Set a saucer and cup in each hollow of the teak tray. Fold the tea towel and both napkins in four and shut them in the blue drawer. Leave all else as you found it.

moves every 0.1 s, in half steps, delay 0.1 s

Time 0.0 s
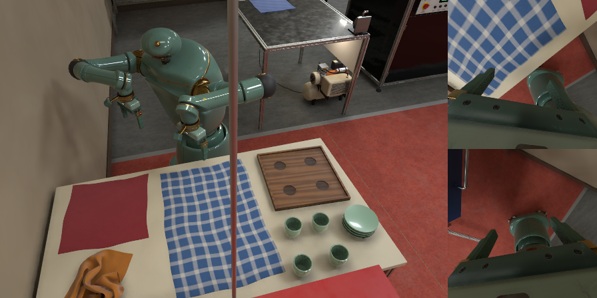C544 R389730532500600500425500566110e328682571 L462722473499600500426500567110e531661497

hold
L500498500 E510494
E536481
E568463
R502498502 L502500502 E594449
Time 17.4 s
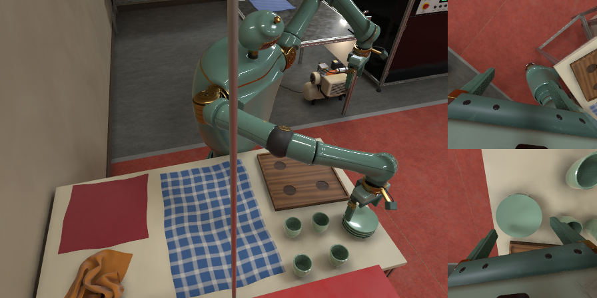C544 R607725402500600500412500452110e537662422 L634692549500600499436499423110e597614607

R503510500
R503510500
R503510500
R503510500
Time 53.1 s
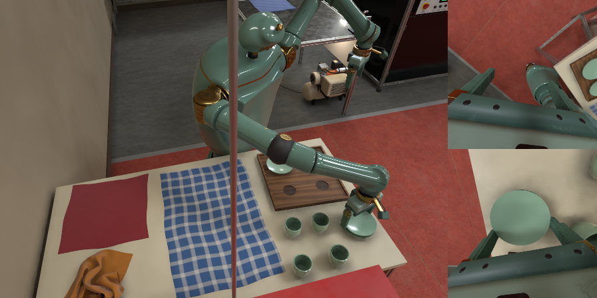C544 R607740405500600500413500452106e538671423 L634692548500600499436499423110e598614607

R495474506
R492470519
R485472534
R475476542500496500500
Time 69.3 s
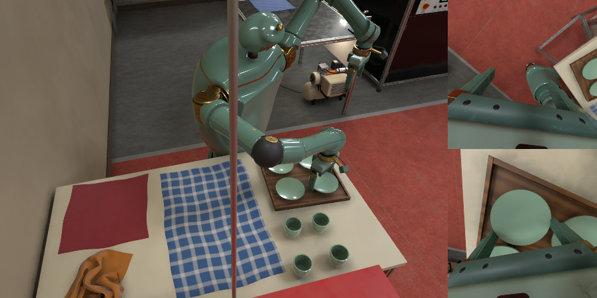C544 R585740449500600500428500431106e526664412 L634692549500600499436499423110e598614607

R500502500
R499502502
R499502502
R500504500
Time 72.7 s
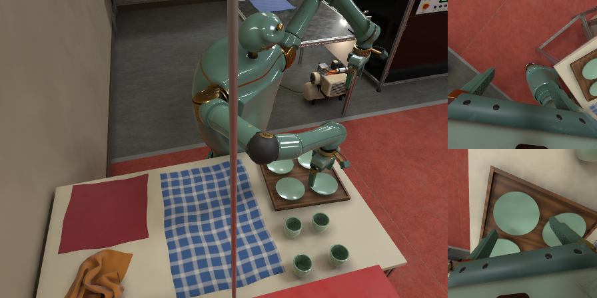C544 R583731446500600500427501431107e521658410 L634692549500600499436499423110e598614607

R484492432499512502495
R484498429499512502500
R485500428500512500496
R485498428500512500500
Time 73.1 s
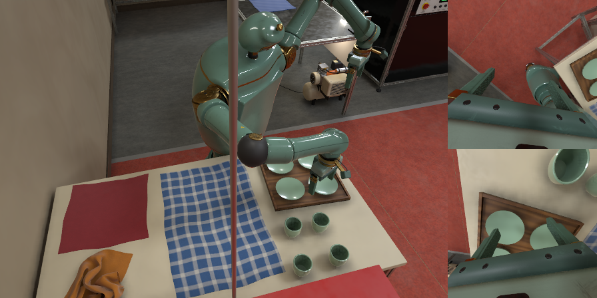C544 R580728431500600500422500437097e514656406 L634692548500600499436499423110e598614607

R484498429499512502495
R484498429497512500500
R484500429498512499496
R486498433500510500500
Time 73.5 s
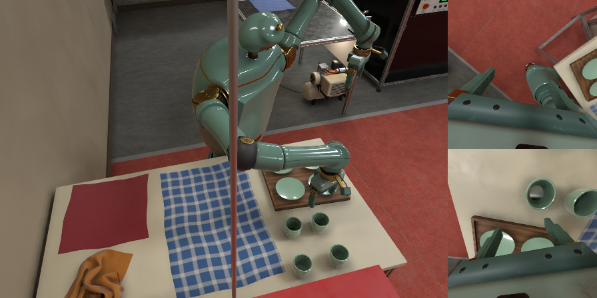C544 R577728416500600500417500444088e507656403 L634692549500600499436499423110e598614607

R488498443500510500500
R490498455500508500500
R493500468499506502500
R496500483
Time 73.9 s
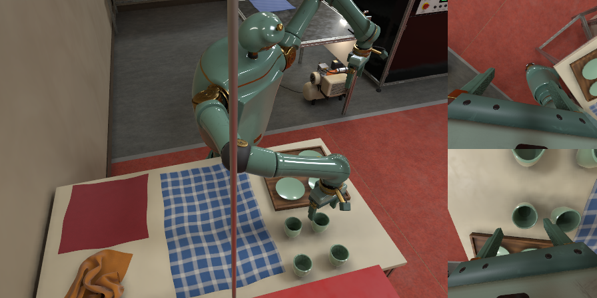C544 R575728403500600500413500451084e503657402 L634692548500600499436499423110e598614607

R498500496498500499497
R499498502498500499497
R499498502
hold
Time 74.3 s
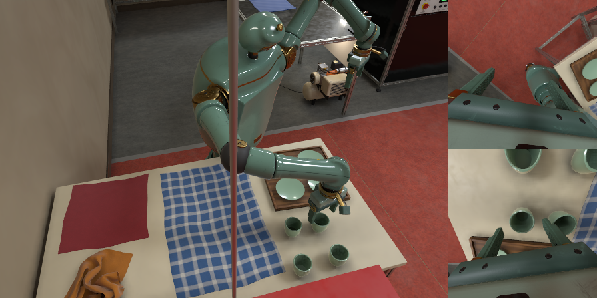C544 R574728401500600500413500451081e503657402 L634692548500600499436499423110e598614607

hold
R500506500
R499512502
R499520502
R500524500
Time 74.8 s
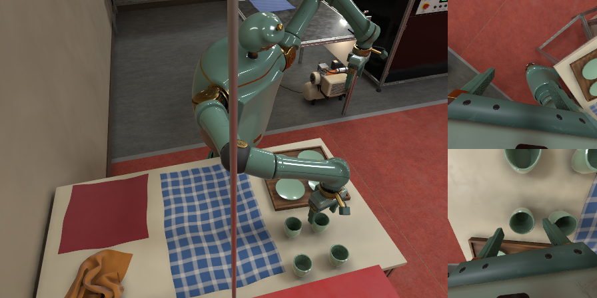C544 R574729401500600499412500452081e503658402 L634692549500600499436499423110e598614607

R500526500503500500500
R499528502
R500524500
R500522500
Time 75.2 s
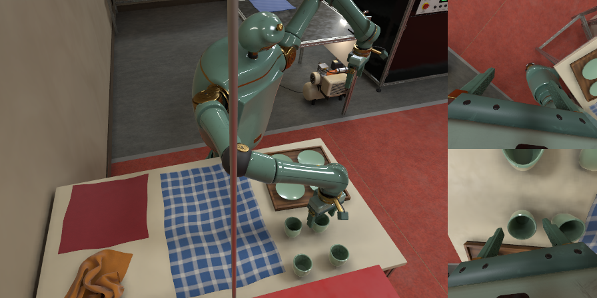C544 R574735401500600501413500452081e504661402 L634692548500600499436499423110e598614607

R500516500
R498512499
hold
hold
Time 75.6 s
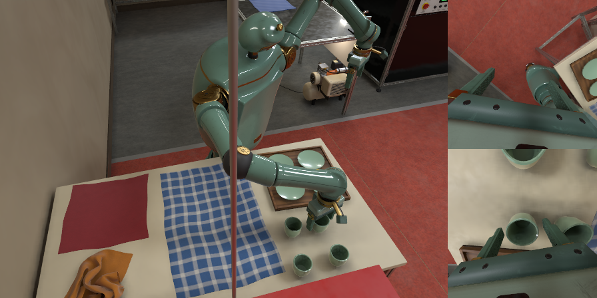C544 R575739401500600501413500452081e505663402 L634692548500600499436499423110e598614607

R499498502
hold
R499500502498500499460
R500500500498500499460
R500498500500500500460
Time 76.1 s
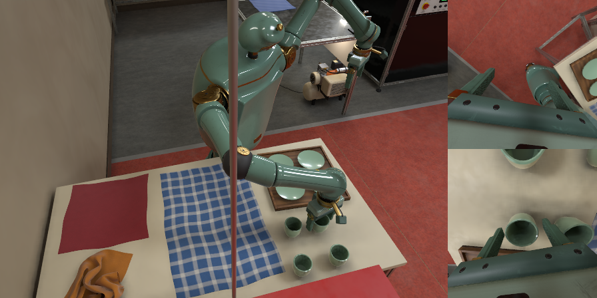C544 R574739401500600500412500452067e504663402 L634692548500600499436499423110e598614607

R500498500500500500490
R499498502500500500490
R499498502500500500490
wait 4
R500488500
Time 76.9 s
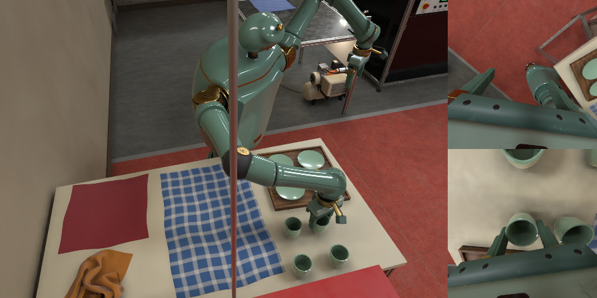C544 R574739401500600500412501452057e504663402 L634692548500600499436499423110e598614607

R500474500
R499460502
R499452502
R499450507
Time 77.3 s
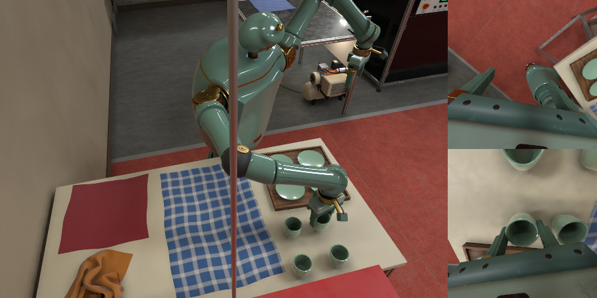C544 R574735401501600500412501452057e504661402 L634692548500600499436499423110e598614607

R501452514
R503464537
R507478560500498500500
R508490575500496500500
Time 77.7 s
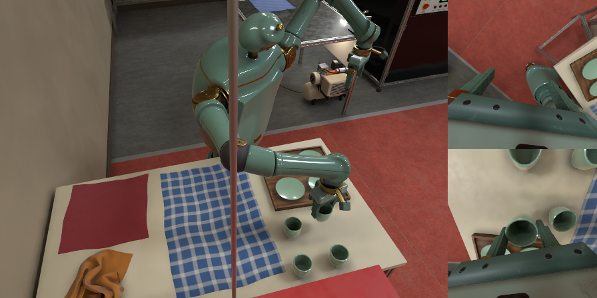C544 R575725405500600500412501452057e503656402 L634692548500600499436499423110e598614607

R508496577502496501500
R508498577
R508500577500498500500
R508500577500498500500
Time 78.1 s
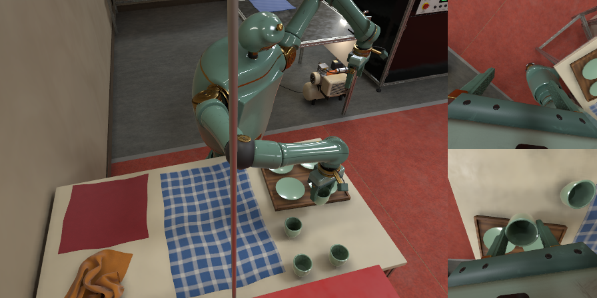C544 R576724421500600500414500450057e507654404 L634692548500600499436499423110e598614607

R507500579500496500500
R507500579
R508500577
R508498577502498501500
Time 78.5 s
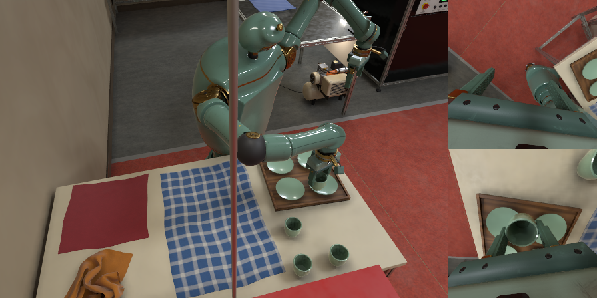C544 R578724438500600499414500448057e514654407 L634692548500600499436499423110e598614607

R508500577502496501500
R507500579
R507500576501498498500
R507500576500496500500
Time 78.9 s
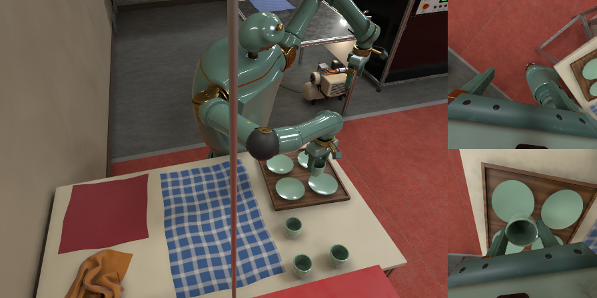C544 R580725454499600500415499447057e523654412 L634692549500600499436499423110e598614607

R508500577
R508500577500498500500
R507504573501498498500
R505514554
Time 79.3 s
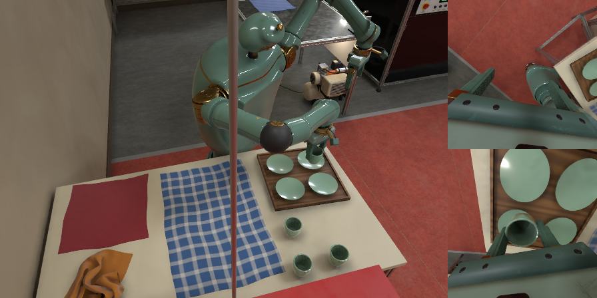C544 R581725471499600499416499445057e533655419 L634692549500600499436499423110e598614607

R503522531
R501526511
R500524503
R498518499
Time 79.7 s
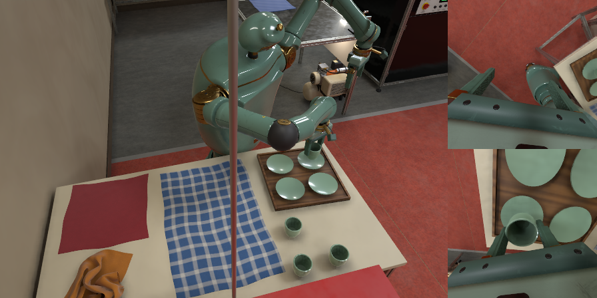C544 R582729479500600500417500444057e537658424 L634692549500600499436499423110e598614607

R498512499
R498506499
hold
hold
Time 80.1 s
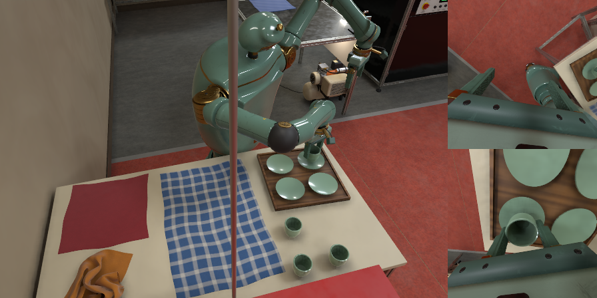C544 R582732479500600500417500444057e538660423 L634692549500600499436499423110e598614607

hold
R499500502
R502502501
R502502501499498502500
R500502500
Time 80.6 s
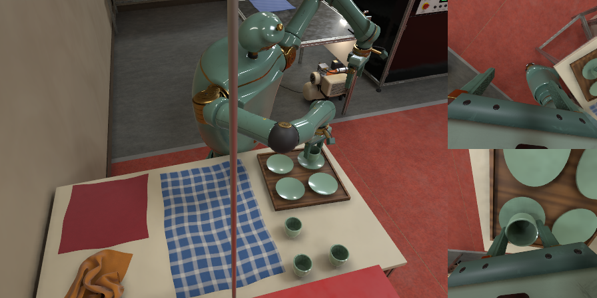C544 R582733479500600500417500444057e538660424 L634692549500600499436499423110e598614607

R499504502
R499504502
R497504500
hold
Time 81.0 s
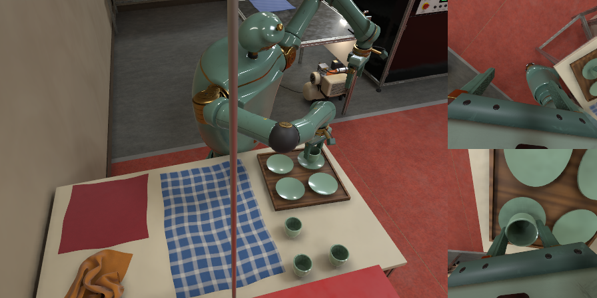C544 R582734479499600500417499444057e538660424 L634692549500600499436499423110e598614607

R500502500
R500504500
R499504502
R500498500
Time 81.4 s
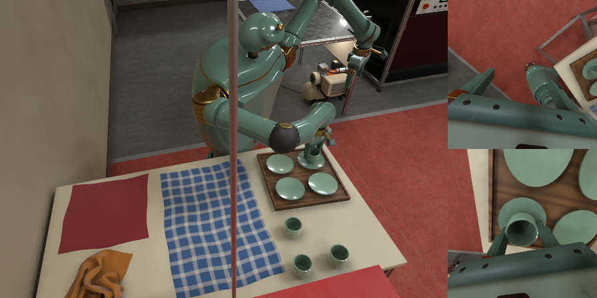C544 R582735479499600500417499444057e538661424 L634692549500600499436499423110e598614607

hold
R499498502
hold
hold
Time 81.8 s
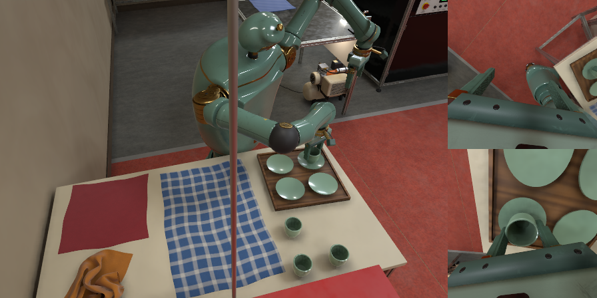C544 R582735479499600500417499444057e538661424 L634692549500600499436499423110e598614607

hold
R498500499
R498502499500500500525
hold
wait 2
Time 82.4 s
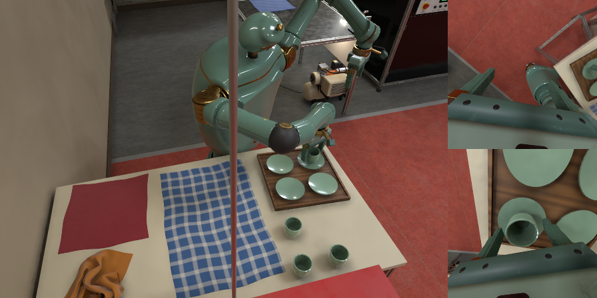C544 R582735479499600500417499444082e538661424 L634692549500600499436499423110e598614607

R499498502
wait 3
R500488500
R499474502
R499462502
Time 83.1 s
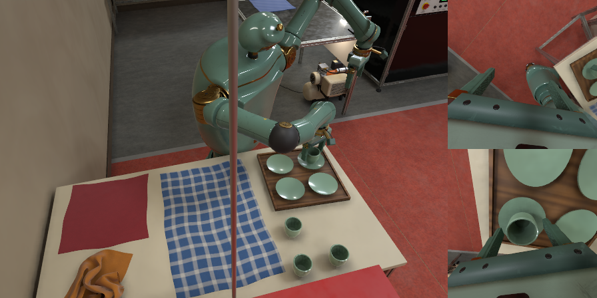C544 R582733479499600500417499444082e538661424 L634692548500600499436499423110e598614607

R498454499
R495452491
R490456478501502498500
R482472456501504498500
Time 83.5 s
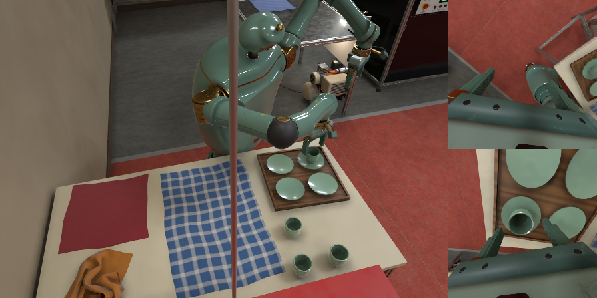C544 R582725478499600499417499444082e537655423 L634692549500600499436499423110e598614607

R473490433500504500500
R468500423499504502500
R467502421500506500500
R467502421500506500500
